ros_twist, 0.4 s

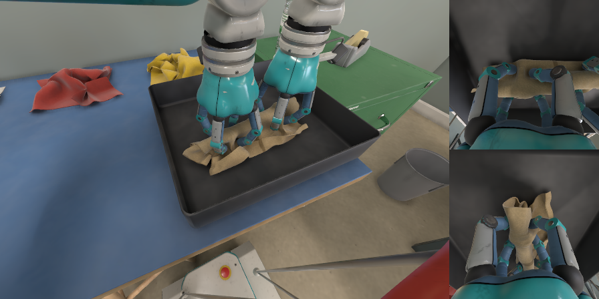R 333 -240 27, 0 1 -100, -69 72 1, 31, tips 0 -24 122, 15 0 120, 0 21 122, -21 0 123. L 327 -127 29, -1 0 -100, 69 -73 0, 30, tips 0 20 119, 25 0 124, 0 -23 123, -24 0 122. Base. Head -26 52. Camera 144 -33 253, 56 -27 -78, -44 -90 0

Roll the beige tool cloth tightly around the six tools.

right_twist: {linear: {x: 0.005, y: -0.001, z: 0.028}, angular: {x: 0.00, y: 0.00, z: 0.00}}
right_gripper: {position: 0.024}
right_thumb: {thumb_x: 0.000, thumb_y: -0.004, thumb_z: 0.003}
right_index: {index_x: 0.006, index_y: 0.000, index_z: 0.005}
right_middle: {middle_x: 0.000, middle_y: 0.010, middle_z: 0.003}
right_ring: {ring_x: -0.010, ring_y: 0.000, ring_z: 0.003}
left_twist: {linear: {x: 0.007, y: 0.001, z: 0.026}, angular: {x: 0.00, y: 0.00, z: 0.00}}
left_gripper: {position: 0.001}
left_thumb: {thumb_x: 0.000, thumb_y: 0.001, thumb_z: 0.004}
left_index: {index_x: 0.008, index_y: 0.000, index_z: 0.007}
left_middle: {middle_x: 0.000, middle_y: -0.007, middle_z: 0.008}
left_ring: {ring_x: -0.005, ring_y: 0.000, ring_z: 0.006}
cmd_vel: {linear: {x: 0.000, y: 0.000}, angular: {z: 0.000}}
head: {pan: 0.00, tilt: 0.00}
